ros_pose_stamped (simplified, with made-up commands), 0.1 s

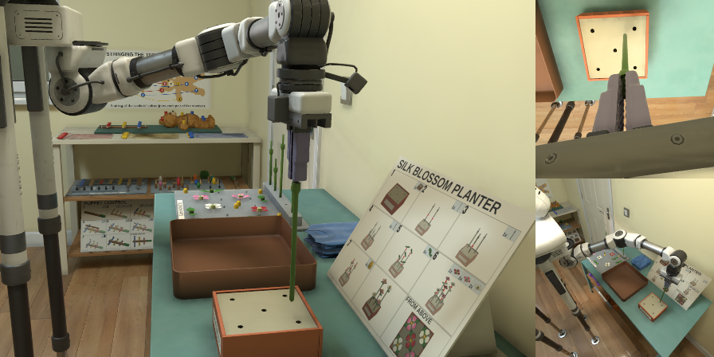R 623 -513 297, 0 0 -100, 19 -98 0, 5. Base. Camera 434 -1248 466, 19 95 -23, 98 -19 2
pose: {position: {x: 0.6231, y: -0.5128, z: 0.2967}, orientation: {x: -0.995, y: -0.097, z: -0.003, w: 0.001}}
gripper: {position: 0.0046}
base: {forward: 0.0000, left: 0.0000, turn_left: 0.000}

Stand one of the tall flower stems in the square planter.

pose: {position: {x: 0.6254, y: -0.5211, z: 0.2887}, orientation: {x: -0.995, y: -0.097, z: -0.002, w: 0.001}}
gripper: {position: 0.0000}
base: {forward: -0.0001, left: 0.0000, turn_left: 0.000}
